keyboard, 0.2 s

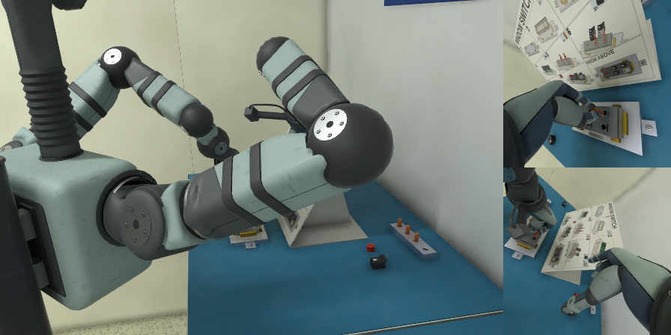R 85 283 775, 0 100 1, 28 -1 96, 60, tips 12 -10 103, 13 89 104, 5 37 63, -8 34 56. L -30 428 915, -1 100 0, -61 -1 -79, 0, tips 13 -29 105, 15 -46 106, 5 -38 53, -9 -36 47. Base. Camera 517, -2 35 94, 100 6 0

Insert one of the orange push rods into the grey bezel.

R> x1 L> f3 w3 i1 l2
